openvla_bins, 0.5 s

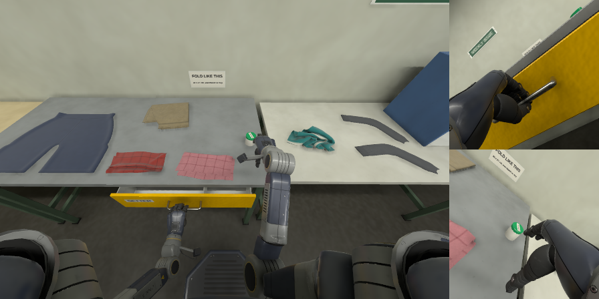R 141 12 664, 0 38 93, 0 -93 38, 96, tips 15 -12 123, 21 101 126, 4 106 125, -13 107 122, -28 105 102. L -191 287 734, 0 -17 99, -1 99 17, 0, tips 16 -41 123, 23 -51 125, 4 -47 124, -12 -52 121, -27 -57 109. Base. Head 0 50. Camera 1492, 0 -64 -77

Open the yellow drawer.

128 128 128 128 128 128 254 128 128 128 128 128 128 128 128 128 128 128 128 128 128 128 128 135 121 128 128 128 0 128 128 128 128 127 129 128 130 127 128 128 128 128 128 128 128 128 128 128 128
